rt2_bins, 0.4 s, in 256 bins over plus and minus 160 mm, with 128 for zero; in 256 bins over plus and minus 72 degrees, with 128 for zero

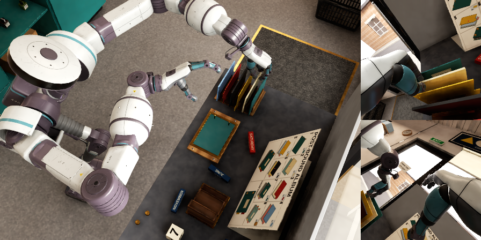R 711 135 1168, 87 6 -49, 42 43 80, 119, tips 22 -22 146, 30 139 148, 6 139 150. L 906 354 988, 10 -3 -99, -99 5 -10, 0, tips 22 -45 153, 24 -72 155, 9 -55 93. Base. Camera 845 -683 2372, -14 47 -87, 97 25 -1

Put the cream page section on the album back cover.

0 128 128 129 128 128 128 0 128 128 128 128 128 128 128 128 128 128 128 130 128 128 128 255 128 123 127 129 133 127 128 128 128 128 128 128
